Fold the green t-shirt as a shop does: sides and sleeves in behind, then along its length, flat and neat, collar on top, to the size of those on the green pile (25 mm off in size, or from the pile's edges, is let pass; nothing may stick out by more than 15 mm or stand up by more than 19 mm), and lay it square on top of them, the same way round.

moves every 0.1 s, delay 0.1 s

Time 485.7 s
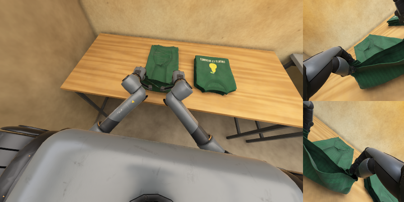C562 R539627356505594533515466593000t508549620i523537620m506566624r487550621e575616242 L488627364506594534485534407000t513452622i525441625m506436623r487445621e427615259 E509562

R502498511495500500500i499492495 L501498511496500501500
R502499509496500501500t512527484 L501499509496500501500
R501499507 L502499507497500500500
R501499504499500500500
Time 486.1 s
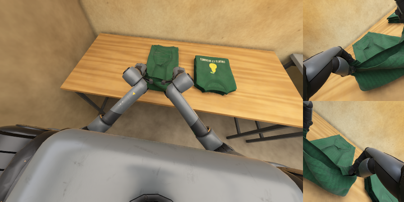C562 R539627361504596526515473595000t510554618i523536619m506567625r487550621e574615249 L489627369504596527485527405000t513452622i525441625m506436623r487445621e429614266 E509562

hold
hold
hold
hold
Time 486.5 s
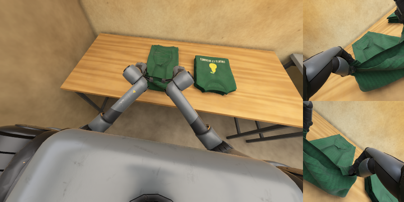C562 R540627362504597525515474595000t510554618i523536619m506568625r487550621e573614250 L489627370504597526485526405000t513452622i525441625m506436623r487445621e430614267 E509562

hold
hold
B501500500
B506500500
B515500500
